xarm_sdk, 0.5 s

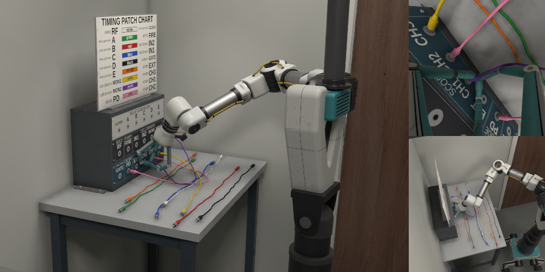R 740 -234 18, 52 -3 -86, -45 84 -30, 5, tips 0 -10 165, 5 7 165, -4 7 166. Base. Camera -415 1269 656, 50 -83 -26, -85 -52 2
arm.set_servo_cartesian([740.5, -234.4, 17.6, -160.4, 24.8, -143.3])
arm.set_gripper_position(24)
arm.move_thumb(0.0, -9.9, 164.5)
arm.move_index(4.8, 7.0, 165.4)
arm.move_middle(-3.7, 7.3, 165.7)
base.move(0.0, 0.0, 0.0)

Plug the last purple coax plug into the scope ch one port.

arm.set_servo_cartesian([735.8, -230.7, 20.2, -161.0, 24.5, -143.5])
arm.set_gripper_position(123)
arm.move_thumb(0.0, -18.5, 167.8)
arm.move_index(17.2, 9.0, 168.3)
arm.move_middle(-18.2, 9.2, 167.7)
base.move(0.2, 0.1, 0.0)
